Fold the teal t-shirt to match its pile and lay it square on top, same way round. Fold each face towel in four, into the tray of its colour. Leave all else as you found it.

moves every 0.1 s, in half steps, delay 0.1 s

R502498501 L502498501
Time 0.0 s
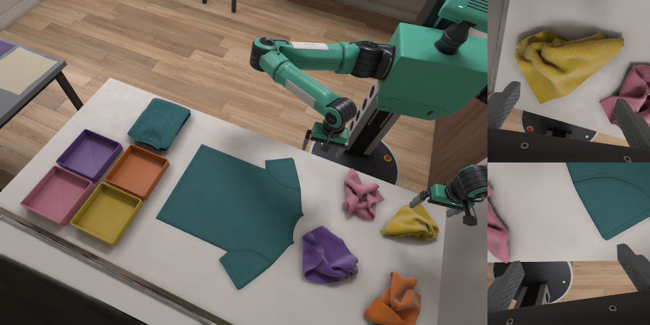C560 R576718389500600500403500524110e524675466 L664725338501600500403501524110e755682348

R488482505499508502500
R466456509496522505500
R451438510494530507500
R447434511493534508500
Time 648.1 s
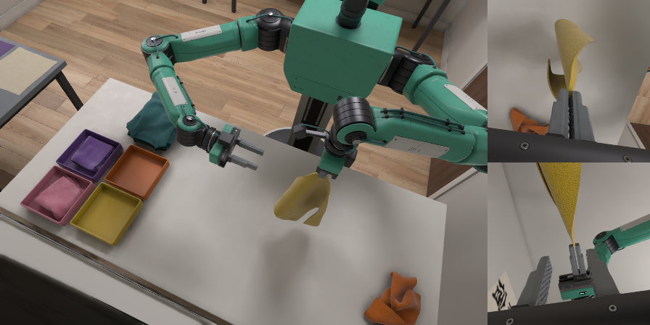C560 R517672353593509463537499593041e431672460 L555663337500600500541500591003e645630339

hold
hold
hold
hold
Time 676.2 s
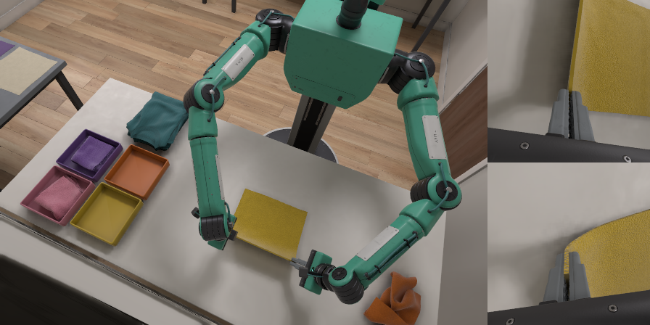C560 R495750324516597519539476589003e474660400 L548742299455580541539477589002e645683336

R508474521490500505500 L510474524491500503500
R506476521490500505500 L508474521491500503500
R505478518491500503500 L509476519490500505500
R505480518489500503500 L508478523490500505500
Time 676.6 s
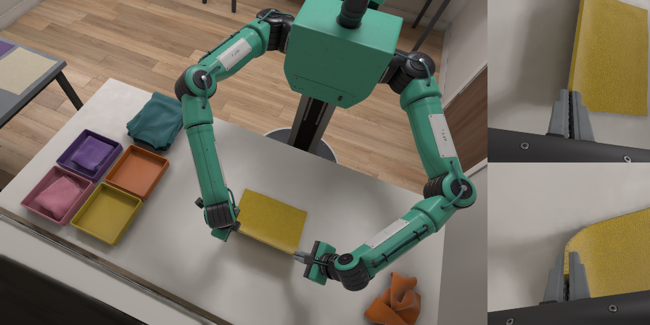C560 R497745329512599510540486591003e468652405 L550736304452581534540486591002e653681336

R508484523488500505500e474484524 L510484528488500505500
R509486526486500506500e472486525 L512486531486500506500e539490503
R509488526486500506500 L514486531486500506500
R509488526486500506500 L512486531486500506500
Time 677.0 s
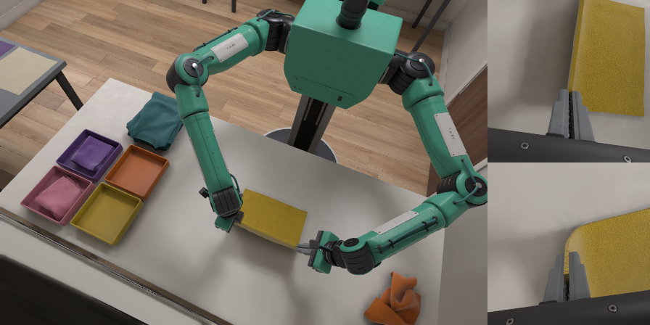C560 R499742333508600502540495591003e463647410 L552734309449582527540495592002e663679337

R509488526486500506500 L512488531486500506500
R509492526486500506500 L512492531486502506500
R507498527486500506500e479496521 L512496531486502506500
R509502528486500506500e477506520 L512502531484500506500
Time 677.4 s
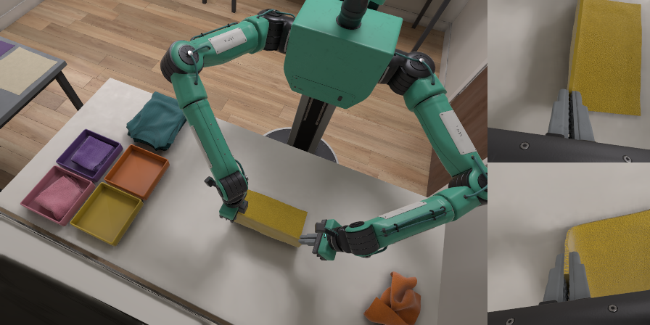C560 R501741338504600491540506591003e459642415 L555733315446582519541506591002e671678339

R509502528486500506500e480506519 L514502531484500506500
R509502526484500506500e480508519 L513502533485500508500
R509502526484500506500e480512517 L513502533485500508500
R509506528483500508500e483514514 L513508533484500506500
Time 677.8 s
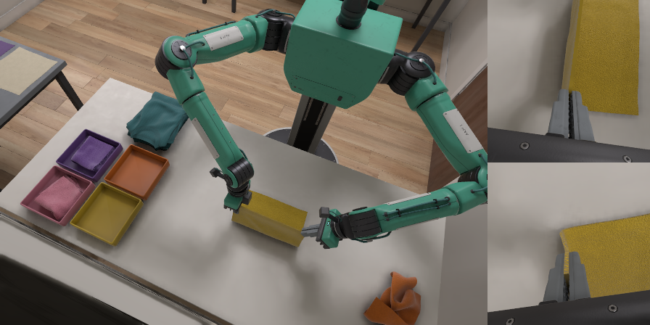C560 R503742344499598479539520590003e454642420 L557734322441580508540520590002e678678341

R509514528483500509500e484522512 L513514533482500505500
R509520528483500509500e484524512 L513520533480498504500
R509520528481500509500 L513522533480498504500
R509518528481500509500 L513520535479500506500
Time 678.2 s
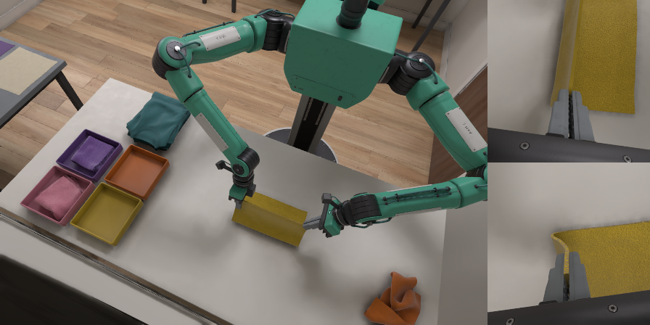C560 R505746348493594468538532587003e451646422 L560738328438579498538532587002e684679344

R508518529481500509500 L513518535479500506500
R508520529481500507500 L513520533480498504500
R509520526483500508500 L512522531482498503500
R508518523483500508500 L512522529482498503500
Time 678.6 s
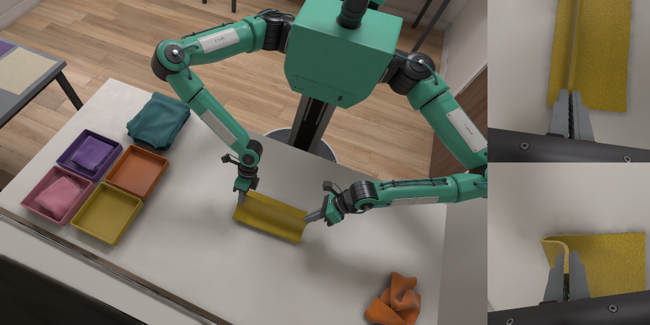C560 R507750354488588455536547581003e449650424 L563743335435575486536547581002e689683347

R507520525483500508500 L512520529482498503500e513522512
R507518525483500508500 L512520531482498503500e511526514
R507520525483500508500 L512520531480496503500e510532515
R508518521486500506500e492550506 L511520526483496501500
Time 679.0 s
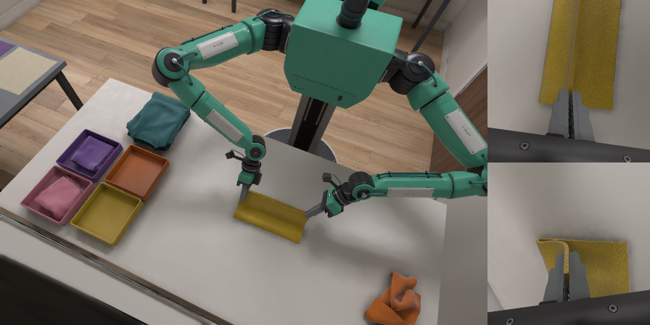C560 R509755359483582445533558575003e448657424 L565747341434571475533558575002e692688350

R506514516488500505500e488552511 L509516519487496502500
R502512513490500505500e493544510 L508512517489496501500e504518507
R503510511490500505500 L508512515488496498500e502522509
R503506509 L505508512490498499500
